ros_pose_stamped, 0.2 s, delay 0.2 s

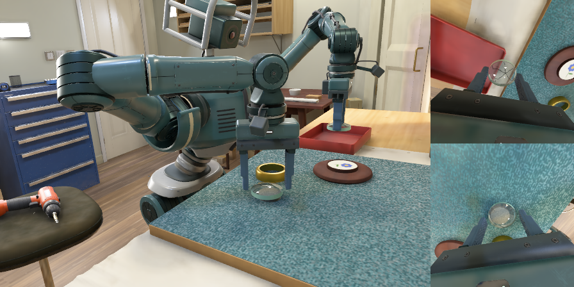R 377 -266 54, -1 -1 -100, -81 -58 1, 70. L 388 93 92, 0 -1 -100, 22 -98 1, 58. Base. Camera 671 -759 314, -62 73 -30, 77 63 -6
right_pose: {position: {x: 0.3769, y: -0.2656, z: 0.0540}, orientation: {x: 0.890, y: -0.456, z: -0.001, w: 0.005}}
right_gripper: {position: 0.0697}
left_pose: {position: {x: 0.3877, y: 0.0934, z: 0.0923}, orientation: {x: 0.994, y: 0.108, z: 0.001, w: 0.004}}
left_gripper: {position: 0.0584}
base: {forward: 0.0000, left: 0.0000, turn_left: 0.000}

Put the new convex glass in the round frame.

right_pose: {position: {x: 0.3771, y: -0.2661, z: 0.0489}, orientation: {x: 0.890, y: -0.456, z: 0.000, w: 0.004}}
right_gripper: {position: 0.0547}
left_pose: {position: {x: 0.3566, y: 0.1676, z: 0.0807}, orientation: {x: 0.984, y: 0.176, z: 0.000, w: -0.002}}
left_gripper: {position: 0.0535}
base: {forward: -0.0002, left: 0.0001, turn_left: 0.000}
